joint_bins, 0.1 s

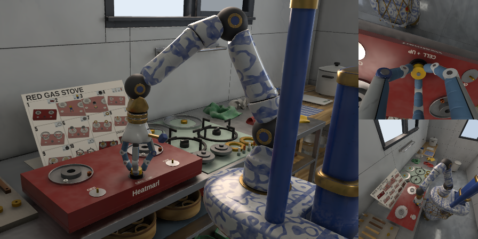R joints -7 22 45 115 -18 50 -13, 337 287 97, -2 2 -100, 26 96 2, 27, tips 0 -21 146, 18 11 146, -20 12 146. Torso joints 464. Base. Camera -424 904 576, 66 -69 -31, -71 -70 4

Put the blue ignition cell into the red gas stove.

128 128 128 128 128 128 128 22 128 128 128 128 128 128 128 128 128 128 128 128 128
